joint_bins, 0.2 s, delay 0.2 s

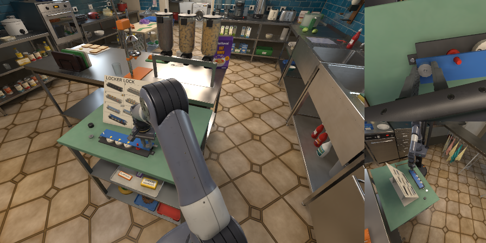R joints -7 48 75 0 57 42, 574 60 49, 0 0 -100, 59 81 0, 24. Torso joints 521. Base. Camera 18 119 693, 67 -31 -67, -42 -91 0

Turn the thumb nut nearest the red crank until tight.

128 128 129 128 127 211 45 128 128 128 128
